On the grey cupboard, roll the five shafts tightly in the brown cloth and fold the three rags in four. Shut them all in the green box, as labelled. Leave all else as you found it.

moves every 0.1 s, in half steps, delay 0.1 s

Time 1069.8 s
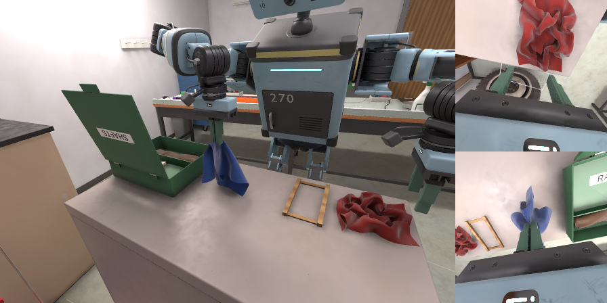C526 R488557386500600500413500550002e446489449 L602579342500600500548500588069e674515367

R473482513500494500500
R482490510
R495498504500498500500e501490506
R500500500e503494499
Re501500498
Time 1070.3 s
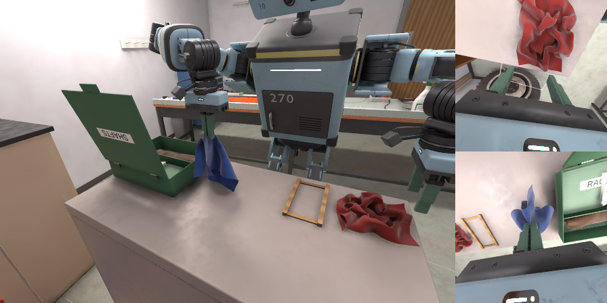C526 R484554388500600500412500547002e444487453 L602579342501600500548500588069e674515367

hold
hold
hold
hold
hold
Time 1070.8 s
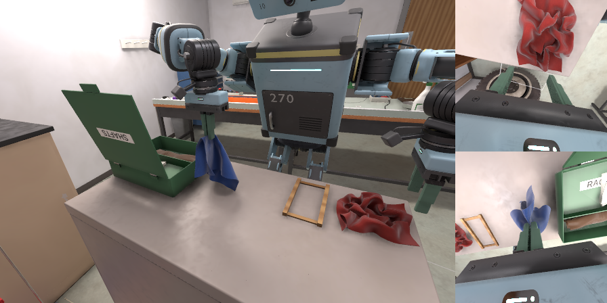C526 R484554388500600500412500547002e444487453 L602579342501600500548500588069e674515367

hold
hold
hold
hold
hold
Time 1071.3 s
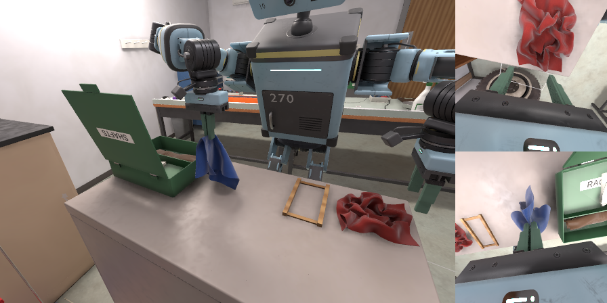C526 R484554388500600500412500547002e444487453 L602579342501600500548500588069e674515367

hold
hold
hold
hold
hold
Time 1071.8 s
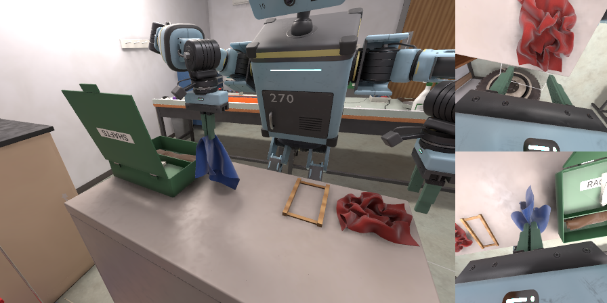C526 R484554388500600500412500547002e444487453 L602579342501600500548500588069e674515367

hold
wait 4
R512490496496500502500 L485490502505500508500
R524478492493500503500 L466482505509500515500
R528474489492500505500 L461478506510500518500
R525476490492500505500 L461478506510500518497
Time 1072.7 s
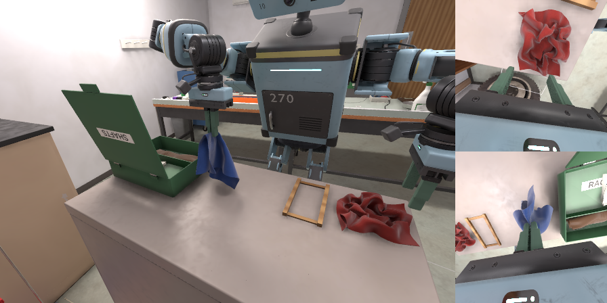C526 R488551387498600496412500547002e446485452 L597576343491600505548500588069e673515366

R525474490492500505500 L461478506510500518500
R528474489491500504500 L461480506510500518500
R528474489491502504500 L461480506510500518500
R525476490492502505500 L459480505509500520497
R520478491493500503500e515480495 L456484506511500521500
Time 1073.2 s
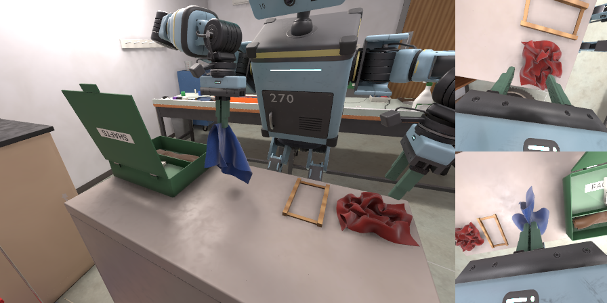C526 R495544384493599488412500548002e450480449 L586570344474596514548500588063e671515365

R515480495493498503500e513480499 L451492510512500519500
R514480497493500503500 L449496510510500518500
R512480496494500501500 L449496510509500520500
R513478494496500502500 L450496511511500521500
R513478494495500504500 L449496510512500519497e483506489
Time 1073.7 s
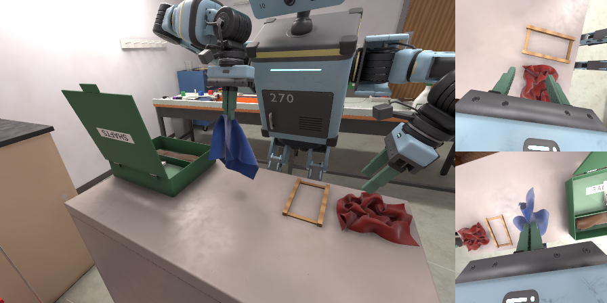C526 R499538383491598483412500548002e453476449 L572568347457587523548500588063e667518362

R514480497495500504500 L450494508512498519500e483504489
R512480496493500503500 L449494510512500519500
R512480496493500503500 L449494510509500520500
R512482496496500502500 L450496511509500520500
R509488496 L452498512509500515500
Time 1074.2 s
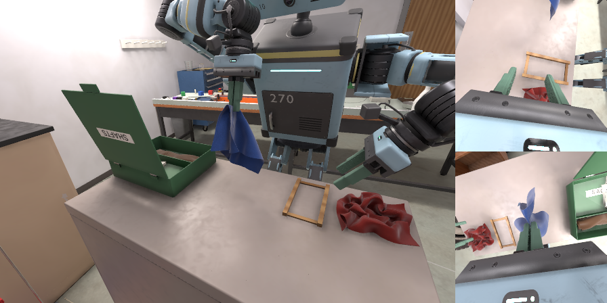C526 R502533382488597478412500548002e455473449 L559567349444577531548500588060e662520359

R505492496 L456496513507500511497
R504496498 L457496516505500510500
R503496499 L457496516507500511500
R503496499 L457496516507500511500e475508491
R504496498 L460496515505500510500e477506492
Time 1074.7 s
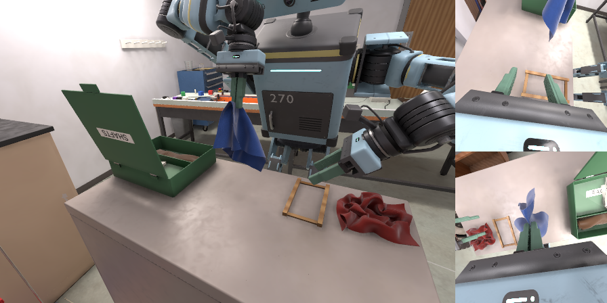C526 R504531381488597478412500548002e457472448 L547566353436568536548499588057e656524357

L476498508e486506496
L493500503501498503500e498502499
hold
L502500501500500500500
hold
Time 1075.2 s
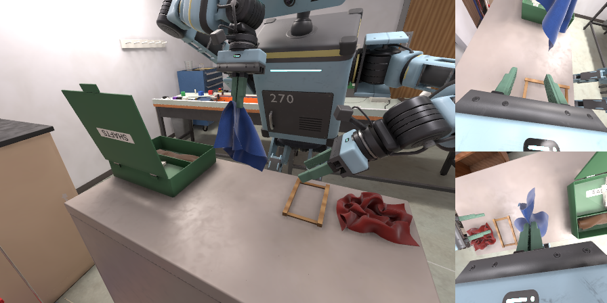C526 R504531381488597478412500548002e457472448 L542566355433564537548500588057e653525356

hold
hold
hold
hold
hold
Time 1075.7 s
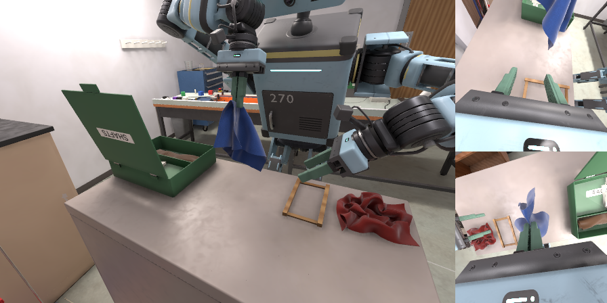C526 R504531381488597478412500548002e457472448 L542566355433564537548500588057e653525356

hold
hold
hold
hold
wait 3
L476480504500500500496
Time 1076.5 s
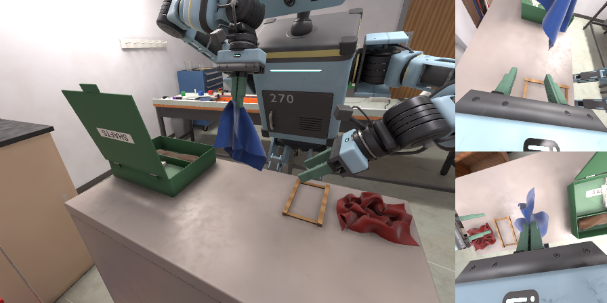C526 R504531381488597478412500548002e457472448 L542566355433564537548500588057e653525356

L451462510500500500491
L440454512
L440456512500500500496
L443456511e449474487
L445454512500500500497
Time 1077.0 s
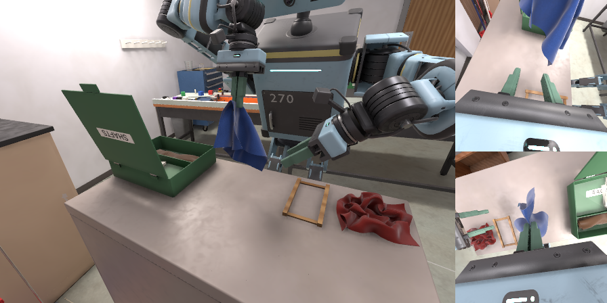C526 R504531381488597478412500548002e457472448 L531557357433564537548500588044e643521352

L443454511
L442462513500500500493
L437484517
L436510519e440496498
L459514512
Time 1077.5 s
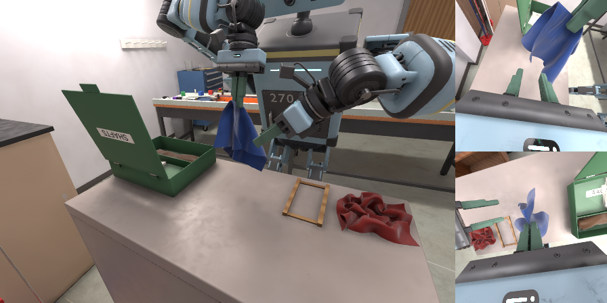C526 R504531381488597478412500548002e457472448 L512547361433564537548500588034e624516350

L488504504
hold
L502500501
hold
hold
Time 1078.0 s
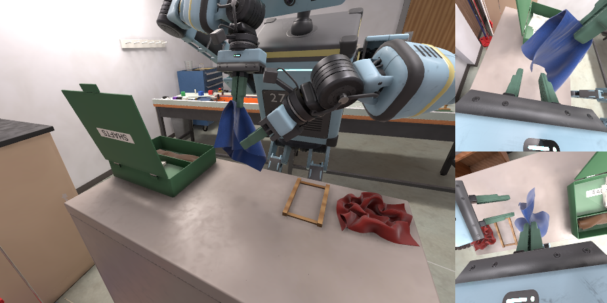C526 R504531381488597478412500548002e457472448 L509548362433564537548500588034e622516350

hold
hold
hold
hold
hold
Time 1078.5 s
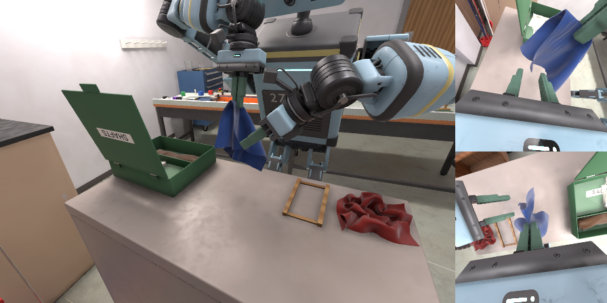C526 R504531381488597478412500548002e457472448 L509548362433564537548500588034e622516350

hold
hold
hold
hold
L490510505
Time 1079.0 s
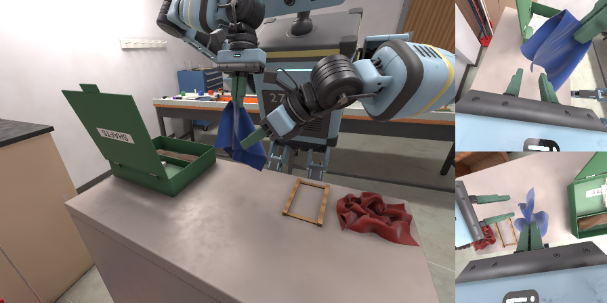C526 R504531381488597478412500548002e457472448 L509548362433564537548500588034e622516350

L482518510
L477522514
L478522512
L478524512
L481522512
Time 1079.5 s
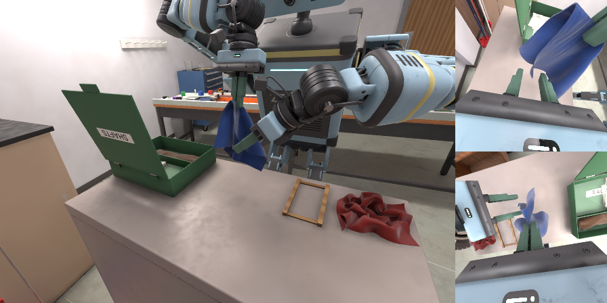C526 R504531381488597478412500548002e457472448 L504553365433564537548500588034e617519350

L487512509
hold
hold
L500500500497500501492
hold
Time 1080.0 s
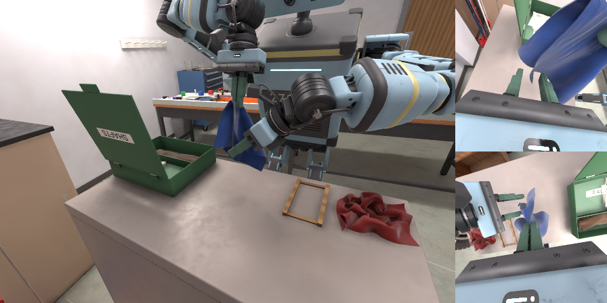C526 R504531381488597478412500548002e457472448 L502556367433564537548500588034e615519350

L500500500500500500500
hold
hold
L500500500500500500494
hold
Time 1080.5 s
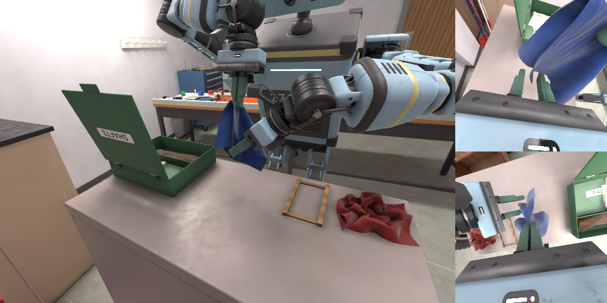C526 R504531381488597478412500548002e457472448 L502556367433564536548501588020e615519350

L500500500500500500493
hold
L500500500500500500496
hold
L500500500500500500495
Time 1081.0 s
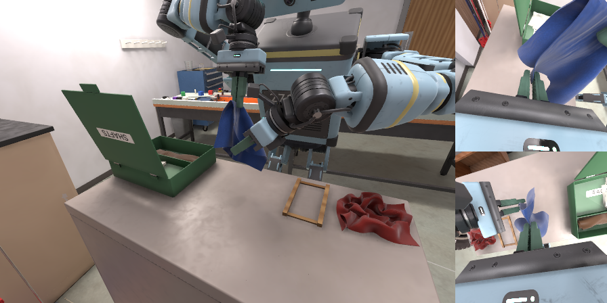C526 R504531381488597478412500548002e457472448 L502556367433564536548501588007e615519350

hold
hold
hold
hold
hold
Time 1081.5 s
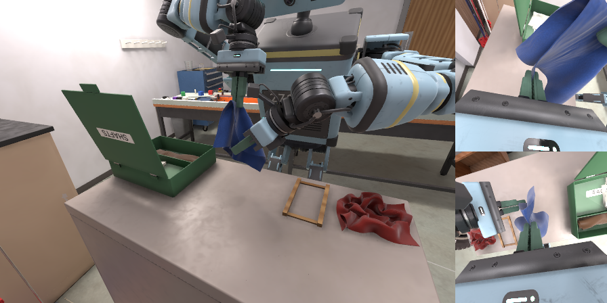C526 R504531381488597478412500548002e457472448 L502556367433564536548501588002e615519350

hold
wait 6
L513484499499500497500
R497498501 L523470498
R496498502 L527462498498498496500e523468498
L526466500499500494500e517466499
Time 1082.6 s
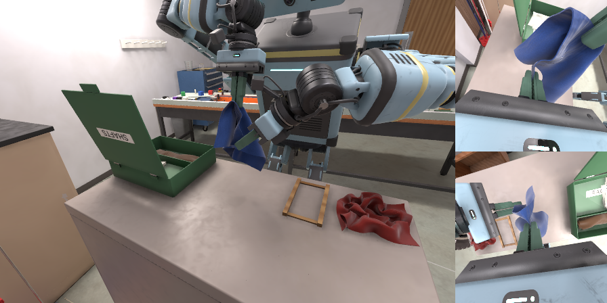C526 R504531381488597478412500548002e457472448 L505551366433565536548500588002e618517350

R495498504 L524460499499500494500
R492498505 L524456499497500493500
R492498505 L526456500497500493500
R492498505499500502510 L524456499497500493500
R492496505499500502508 L519464500495502492500
